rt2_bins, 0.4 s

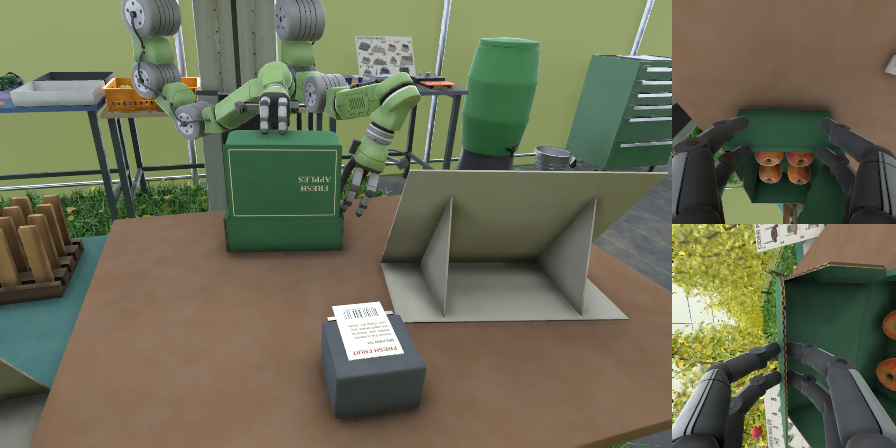R 525 147 245, 96 1 -26, -26 -1 -96, 3, tips 18 -11 144, 18 8 144, -18 8 144, -18 -11 144. L 494 314 88, 1 -35 -94, 100 2 0, 78, tips 19 47 146, 18 -47 147, -18 -48 146, -18 48 146. Base. Camera 1396 203 486, -89 8 -45, 7 100 3

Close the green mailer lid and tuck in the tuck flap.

0 139 129 128 127 175 128 160 128 109 130 128 148 130 128 148 130 128 110 130 128 128 128 128 128 128 97 128 128 128 128 128 128 128 128 128 128 128 128 128 128 128
